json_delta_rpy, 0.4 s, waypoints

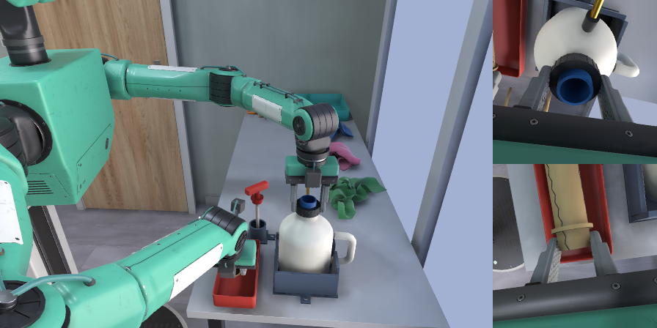R 474 -197 98, 5 44 -90, 99 -12 0, 36. L 653 -121 212, -2 -1 -100, 100 -7 -2, 55. Base. Camera 506 -775 685, 1 88 -48, 100 -3 -3

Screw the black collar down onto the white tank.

{"right": {"position": {"x": 0.0, "y": 0.0, "z": 0.5}, "rotation": {"roll": 0.1, "pitch": -0.1, "yaw": 0.0}, "grip": 0.21}, "left": {"position": {"x": -0.4, "y": 0.7, "z": -1.1}, "rotation": {"roll": -0.8, "pitch": -0.2, "yaw": -56.2}, "grip": 0.40}, "base": {"forward": 0.1, "left": 0.3, "turn_left": 0.0}}
